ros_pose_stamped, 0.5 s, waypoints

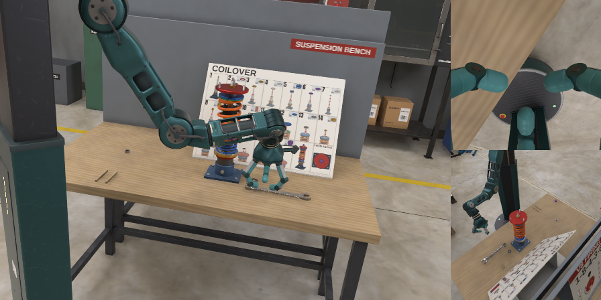R 519 -148 98, 0 0 -100, -71 -71 0, 40, tips 0 -28 137, 24 14 137, -25 14 137. Base. Camera -322 -1016 692, 57 73 -37, 81 -58 9
pose: {position: {x: 0.5193, y: -0.1479, z: 0.0982}, orientation: {x: -0.924, y: 0.382, z: -0.001, w: 0.002}}
gripper: {position: 0.0400}
thumb: {thumb_x: 0.0000, thumb_y: -0.0282, thumb_z: 0.1367}
index: {index_x: 0.0245, index_y: 0.0141, index_z: 0.1368}
middle: {middle_x: -0.0246, middle_y: 0.0142, middle_z: 0.1367}
base: {forward: 0.0000, left: 0.0000, turn_left: 0.000}

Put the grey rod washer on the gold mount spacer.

pose: {position: {x: 0.5232, y: -0.1459, z: 0.0962}, orientation: {x: -0.924, y: 0.382, z: 0.001, w: 0.000}}
thumb: {thumb_x: 0.0000, thumb_y: -0.0283, thumb_z: 0.1368}
index: {index_x: 0.0244, index_y: 0.0145, index_z: 0.1367}
middle: {middle_x: -0.0237, middle_y: 0.0139, middle_z: 0.1368}
base: {forward: 0.0696, left: 0.0073, turn_left: 0.216}
